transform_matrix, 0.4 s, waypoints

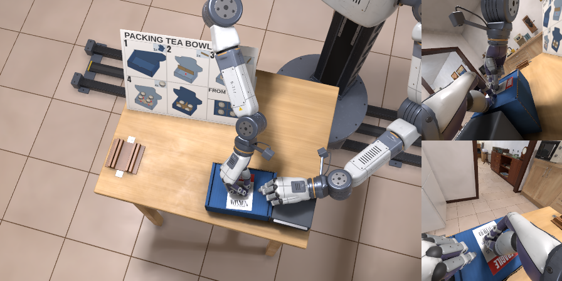R 685 118 89, 12 48 -87, 97 -24 0, 0, tips 15 39 124, 23 47 125, 6 46 121, -10 41 61, -21 40 55. L 641 164 82, 48 -47 -74, -52 52 -68, 0, tips 12 -50 121, 18 -55 127, 6 -45 65, -10 -42 58, -21 -41 52. Base. Camera 943 316 1478, -21 -26 -94, -66 75 -5
right matrix: 0.206 0.971 0.121 0.685 0.842 -0.239 0.483 0.118 0.498 0.002 -0.867 0.089; gripper: 0.000; thumb: 0.015 0.039 0.124; index: 0.023 0.047 0.125; middle: 0.006 0.046 0.121; ring: -0.010 0.041 0.061; little: -0.021 0.040 0.055
left matrix: -0.702 -0.522 0.485 0.641 -0.712 0.519 -0.472 0.164 -0.005 -0.677 -0.736 0.082; gripper: 0.000; thumb: 0.012 -0.050 0.121; index: 0.018 -0.055 0.127; middle: 0.006 -0.045 0.065; ring: -0.010 -0.042 0.058; little: -0.021 -0.041 0.052
base: 0.000 0.000 0.000

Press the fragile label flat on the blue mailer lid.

right matrix: 0.207 0.971 0.121 0.715 0.842 -0.240 0.483 0.139 0.498 0.002 -0.867 0.082; thumb: 0.016 0.052 0.120; index: 0.022 0.045 0.124; middle: 0.006 0.048 0.123; ring: -0.010 0.041 0.058; little: -0.021 0.041 0.053
left matrix: -0.702 -0.528 0.478 0.645 -0.712 0.523 -0.469 0.164 -0.002 -0.669 -0.743 0.073; thumb: 0.017 -0.053 0.121; index: 0.019 -0.038 0.121; middle: 0.006 -0.045 0.063; ring: -0.010 -0.043 0.057; little: -0.021 -0.041 0.051
base: 0.000 -0.001 0.000
